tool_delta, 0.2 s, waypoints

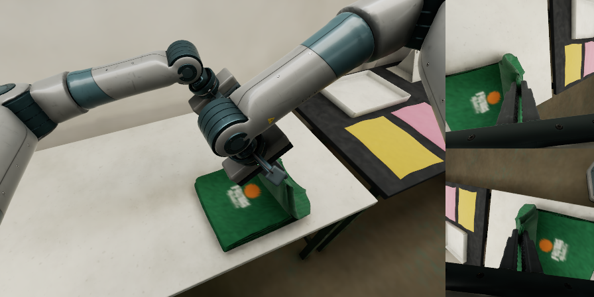R 138 441 305, 52 83 23, -75 56 -33, 8. L 51 441 506, 52 83 22, 76 -56 33, 8. Base. Head 0 48. Camera 739, 0 75 67, 100 0 0

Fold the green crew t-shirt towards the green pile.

R500443493504501500499 L500558493496500500499 B500500500
